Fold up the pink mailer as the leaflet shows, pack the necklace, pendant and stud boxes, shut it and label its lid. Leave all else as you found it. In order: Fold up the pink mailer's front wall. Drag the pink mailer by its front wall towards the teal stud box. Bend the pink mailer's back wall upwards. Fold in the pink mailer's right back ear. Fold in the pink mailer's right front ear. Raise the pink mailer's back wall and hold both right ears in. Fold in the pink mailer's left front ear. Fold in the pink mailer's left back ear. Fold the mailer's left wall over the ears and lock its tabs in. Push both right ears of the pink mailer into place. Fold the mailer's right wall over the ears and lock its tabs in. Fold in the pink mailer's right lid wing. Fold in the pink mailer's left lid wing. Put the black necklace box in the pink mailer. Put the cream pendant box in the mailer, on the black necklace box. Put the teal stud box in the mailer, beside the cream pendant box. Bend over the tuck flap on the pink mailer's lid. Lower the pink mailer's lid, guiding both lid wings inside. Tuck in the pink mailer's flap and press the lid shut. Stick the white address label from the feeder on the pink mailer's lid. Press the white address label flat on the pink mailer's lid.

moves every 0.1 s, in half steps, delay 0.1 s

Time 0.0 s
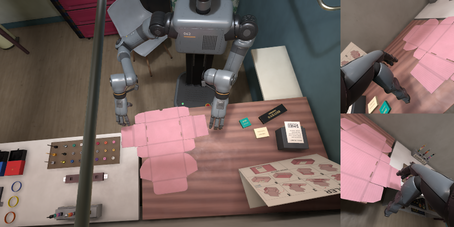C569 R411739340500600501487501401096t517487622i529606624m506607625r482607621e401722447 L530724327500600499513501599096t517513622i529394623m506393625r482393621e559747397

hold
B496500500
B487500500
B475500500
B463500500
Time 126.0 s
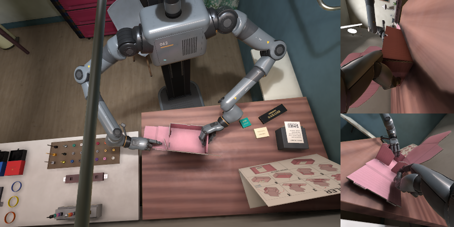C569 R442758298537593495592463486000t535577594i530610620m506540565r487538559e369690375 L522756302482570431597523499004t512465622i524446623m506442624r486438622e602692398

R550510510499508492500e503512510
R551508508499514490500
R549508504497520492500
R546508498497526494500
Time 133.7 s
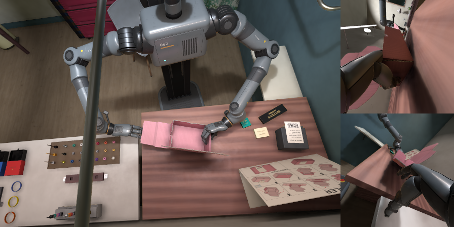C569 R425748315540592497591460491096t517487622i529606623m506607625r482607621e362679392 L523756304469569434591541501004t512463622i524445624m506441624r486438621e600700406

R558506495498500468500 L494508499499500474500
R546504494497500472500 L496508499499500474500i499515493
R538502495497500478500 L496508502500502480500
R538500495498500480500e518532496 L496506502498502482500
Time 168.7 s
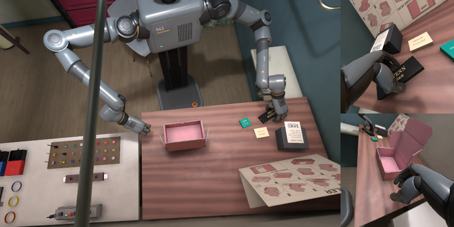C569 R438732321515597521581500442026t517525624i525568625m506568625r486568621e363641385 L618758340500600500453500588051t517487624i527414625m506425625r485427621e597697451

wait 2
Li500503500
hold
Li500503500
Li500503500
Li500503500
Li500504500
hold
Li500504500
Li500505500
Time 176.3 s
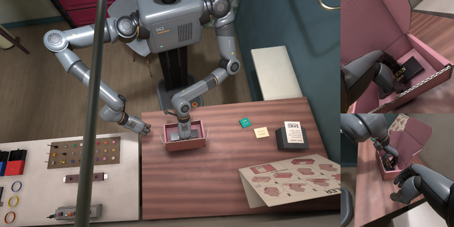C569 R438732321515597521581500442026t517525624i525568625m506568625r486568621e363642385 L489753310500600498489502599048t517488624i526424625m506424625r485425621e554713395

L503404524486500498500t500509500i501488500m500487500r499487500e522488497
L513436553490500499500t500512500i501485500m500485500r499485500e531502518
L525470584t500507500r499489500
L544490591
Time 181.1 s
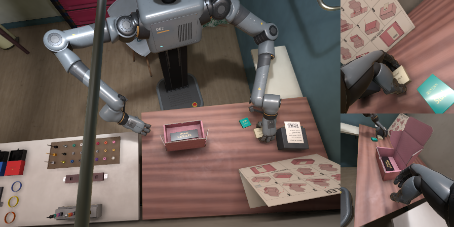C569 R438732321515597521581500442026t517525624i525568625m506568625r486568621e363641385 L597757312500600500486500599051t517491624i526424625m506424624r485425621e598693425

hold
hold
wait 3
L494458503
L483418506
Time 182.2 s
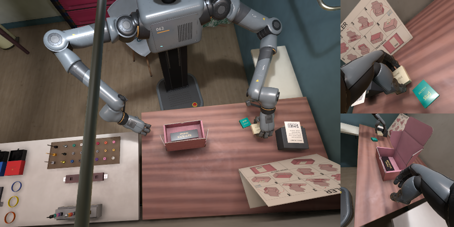C569 R438732321515597521581500442026t517525624i525568625m506568625r486568621e363642385 L585742317500600499486501599051t517491624i526424625m506424624r485424621e602688429

L403482534
L405482534500502500500
L403482534
L403484534
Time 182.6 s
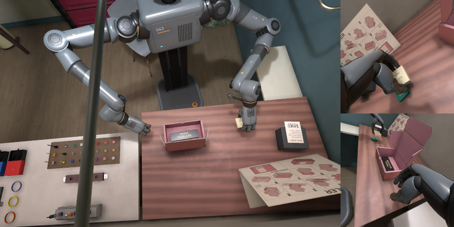C569 R438732321515597521581500442026t517525624i525568625m506568625r486568621e363642385 L566739323501600500487500599051t517491624i526424625m506424624r485424621e601691430

L403484532
L405484530500502500500
L403486526e475526465
L400486519
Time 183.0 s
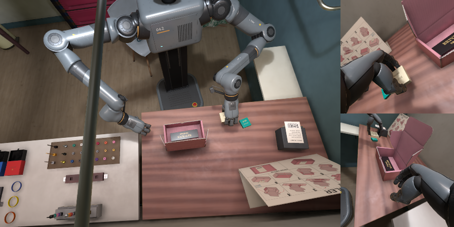C569 R438732321515597521581500442026t517525624i525568625m506568625r486568621e363642385 L545736331501600499487501599051t517491624i526424625m506424624r485424621e596697427

L398490509502502500500
L397494499
L396498491
L397500485500502502500
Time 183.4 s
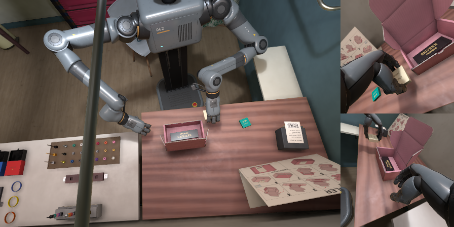C569 R438732321515597521581500442026t517525624i525568625m506568625r486568621e363642385 L522733333501600500488500599051t517491624i526424625m506424624r485424621e587704415

L401500480e433514434
L402500474e429506432
L408500461e425500435
L415502446e424494439
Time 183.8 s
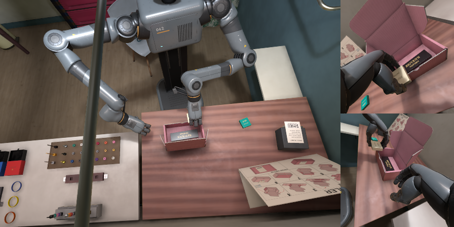C569 R438732321515597521581500442026t517525624i525568625m506568625r486568621e363642385 L500734328500600500489500599051t517491624i526424625m506424624r485424621e572708400

L425508433e428486442
L439514429498502500500
L457534443
L473554463
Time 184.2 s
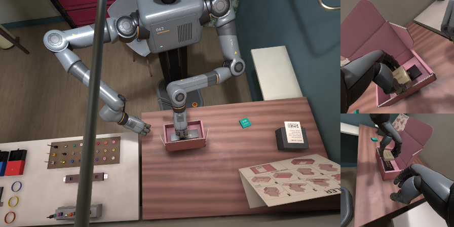C569 R438732321515597521581500442026t517525624i525568625m506568625r486568621e363642385 L483735314500600501489499599051t517491624i526424625m506424624r485424621e555706387

L490562481
L499562494
L502552500
L502534500
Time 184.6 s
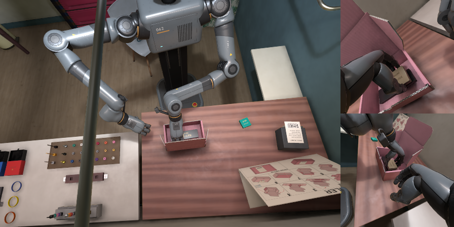C569 R438732321515597521581500442026t517525624i525568625m506568625r486568621e363642385 L479748309500600500489500599051t517491624i526424625m506424624r485424621e550707387

L502518502
L502506502
hold
hold
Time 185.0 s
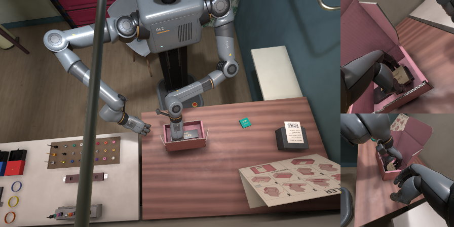C569 R438732321515597521581500442026t517525624i525568625m506568625r486568621e363642385 L479753309500600500489500599051t517491624i526423625m506424624r485424621e550709388

Lt500497500i500501500r500501500
Lt499500500i500501500m500501500r500501500
Lt500501500i500499500m500499500r500499500
Lt500502500i500498500m500498500r500498500
Lt500502500i500497500m500497500r500497500
Lt500503500i500497500m500497500r500497500
Lt500508500i501488500m500489500r499488500
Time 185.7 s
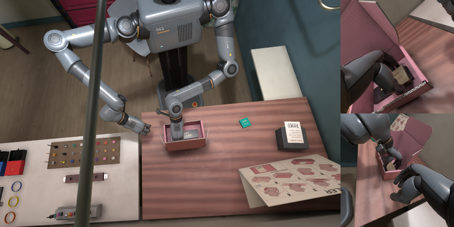C569 R438732321515597521581500442026t517525624i525568625m506568625r486568621e363642385 L480753309500600500489500599056t517493624i526421625m506421625r485422621e550709388

Li501488500m500488500r499487500
Lt500504500
Lt500499500
hold
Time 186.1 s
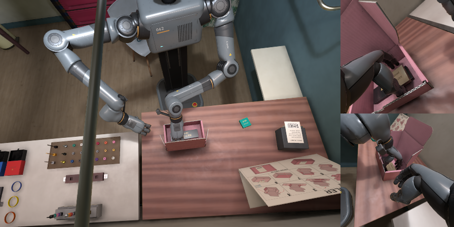C569 R438732321515597521581500442026t517525624i525568625m506568625r486568621e363642385 L480753309500600500489500599074t517499624i528409625m506409625r483409621e550709388

hold
L500478500496498499500e503490494
L500438502490498499500e511484489
L503412510488500498500
L509410525486500498500
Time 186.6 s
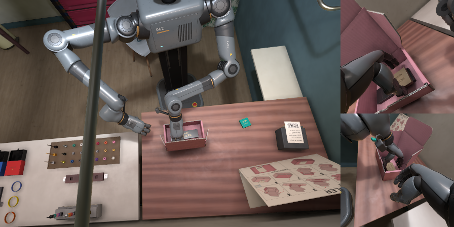C569 R438732321515597521581500442026t517525624i525568625m506568625r486568621e363641385 L479747309500600496489504599073t517498624i528409625m506409625r483409621e551707387

L522434546488500500500
L542468565494500499500
L558492575
L566500574e569510554
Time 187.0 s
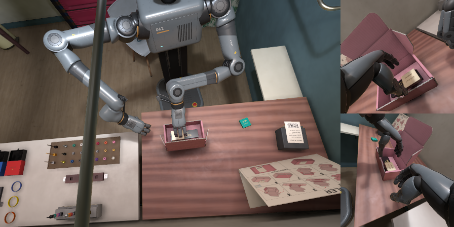C569 R438732321515597521581500442026t517525624i525568625m506568625r486568621e363642385 L486732320501599487489513599073t517498624i528409625m506409625r483409621e563709394

L573504567e574502559
L581506554e577496565
L590506539e577488569
L596506528e576478573
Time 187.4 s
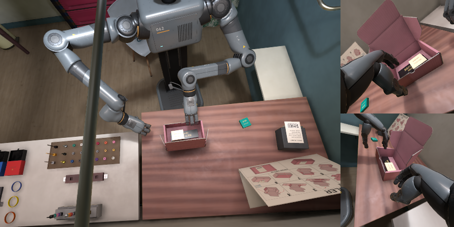C569 R438732321515597521581500442026t517525624i525568625m506568625r486568621e363642385 L500732333501599487489513599073t517498624i528409625m506409625r483409621e575709404

L597508518e570468574
L598510512502498500500e563462571
L597514506504494501500e557460565
L597516500504492501500e545458557
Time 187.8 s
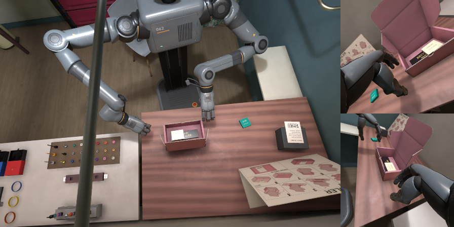C569 R438732321515597521581500442026t517525624i525568625m506568625r486568621e363641385 L522734337502599488489512599073t517498624i528409625m506409625r483409621e591702420

L596518492504490500500e538458550
L595522484504488500500
L594524480506486501500
L594526478506486501500
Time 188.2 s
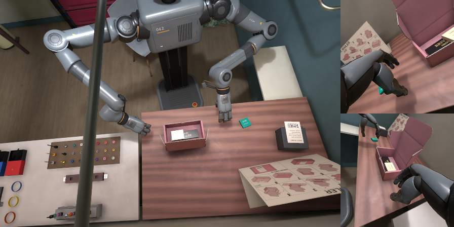C569 R438732321515597521581500442026t517525624i525568625m506568625r486568621e363642385 L543738336502600491482509598073t517498624i528409625m506409625r483409621e599693431

L592524474506486501500
L592526474506484501500
L592526476506484501500
L592526476506484501500e506486497
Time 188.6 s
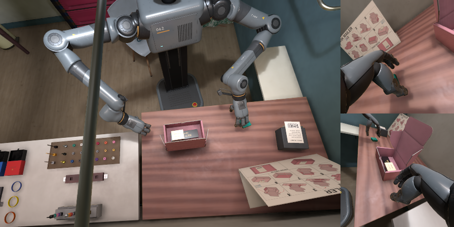C569 R438732321515597521581500442026t517525624i525568625m506568625r486568621e363642385 L566744330501600497469503595073t517498624i528409625m506409625r483409621e602688435

L570518481504488501500e505486493
L533508492
hold
hold
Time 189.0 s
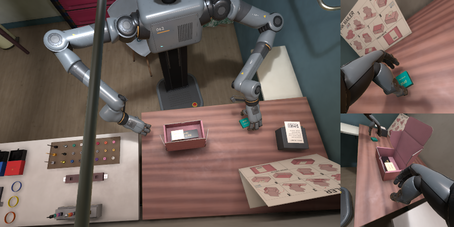C569 R438732321515597521581500442026t517525624i525568625m506568625r486568621e363642385 L578747327499600500463500593073t517498624i528409625m506409625r483409621e603686434

hold
hold
hold
L498502500
hold
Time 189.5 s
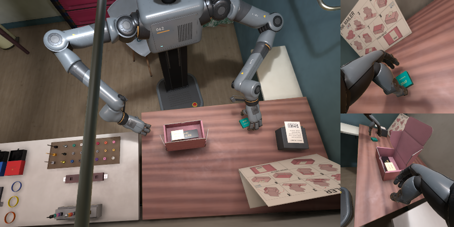C569 R438732321515597521581500442026t517525624i525568625m506568625r486568621e363642385 L578747327500600500463500593073t517498624i528409625m506409625r483409621e603686434

hold
hold
L500526502500504500500t500497500i500503500m500505500r500504500
L499548504500506500500
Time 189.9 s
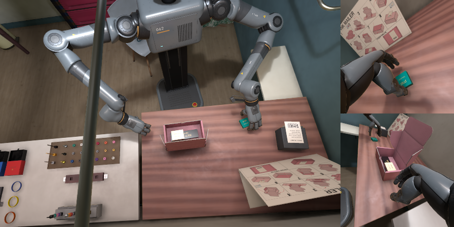C569 R438732321515597521581500442026t517525624i525568625m506568625r486568621e363642385 L578748327500600500463500593073t517498624i528409625m506409625r483409621e603687434

L498548502500504500500i500503500m500505500r500504500
L498534500t500497500i500503500m500505500r500504500
L500518500i500503500m500505500r500504500
L498506500t500497500i500503500m500505500r500505500
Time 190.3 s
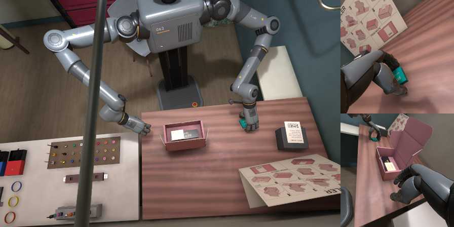C569 R438732321515597521581500442026t517525624i525568625m506568625r486568621e363642385 L577757328500600500466500594064t517494624i527413625m506416625r484414621e601691434

L500500500t500497500i500504500m500505500r500505500
Lt500497500m500505500r500505500
Lt500497500i500504500m500505500r500505500
Lt500497500i500504500m500505500r500505500
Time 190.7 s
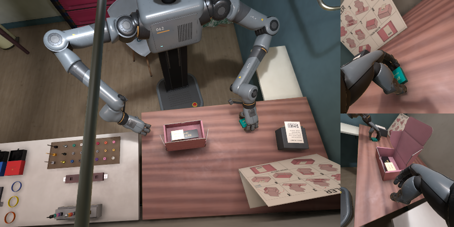C569 R438732321515597521581500442026t517525624i525568625m506568625r486568621e363642385 L577758328500600500466500594055t517491624i527417625m506422625r484420621e601691434

Lt500497500i500504500m500505500r500505500
Lt500496500i500505500m500505500r500506500
Lt500501500i500505500m500500499r501506500
Li499506500m500499500r501506500
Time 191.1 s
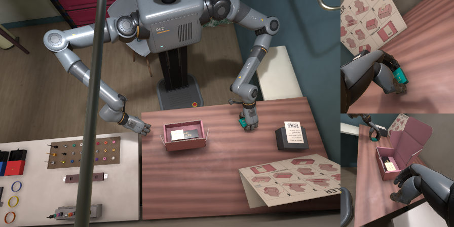C569 R438732321515597521581500442026t517525624i525568625m506568625r486568621e363642385 L577758328500600500466500594049t517489624i526422625m506426625r485427621e601691434

Li499506500r500501500
Li499506499
Lt499498500i500502500r500502499
Lt500493499i500503499m500502499r500502499
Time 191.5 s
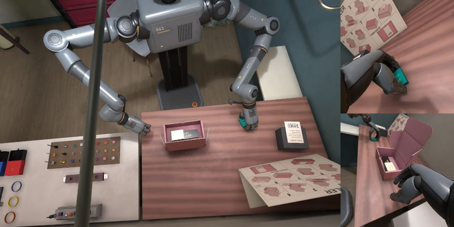C569 R438732321515597521581500442026t517525624i525568625m506568625r486568621e363642385 L578758328500600500466500594049t517492624i526428625m506425625r485429621e601691434

Lt500492499
Li500504499m500503499
Lr500501500
Lm500501500
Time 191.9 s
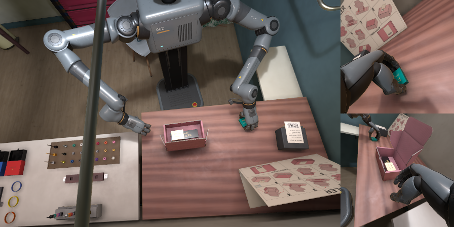C569 R438732321515597521581500442026t517525624i525568625m506568625r486568621e363642385 L578758328500600500466500594046t517490623i526427625m506427624r485429621e601691434

hold
Lt501494500
hold
hold
L494456501
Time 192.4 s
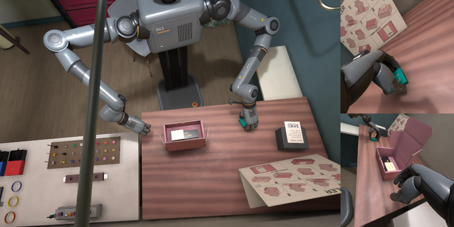C569 R438732321515597521581500442026t517525624i525568625m506568625r486568621e363642385 L578758328500600500466500594046t517490623i526427625m506427624r485429621e601691434

L484416502500502500500
L455422508500506500500
L423450514500508500500e502492486
L405466514500510500500
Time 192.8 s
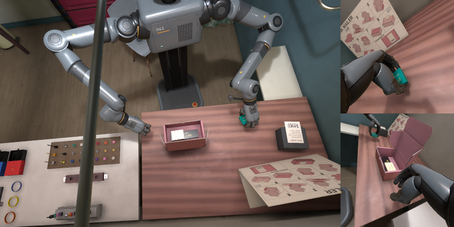C569 R438732321515597521581500442026t517525624i525568625m506568625r486568621e363642385 L573745328500600500467500595046t517490623i526427625m506427624r485429621e603687434

L401472514502512500500
L401474514502512500500
L401476514500512500500
L401478510500510500500
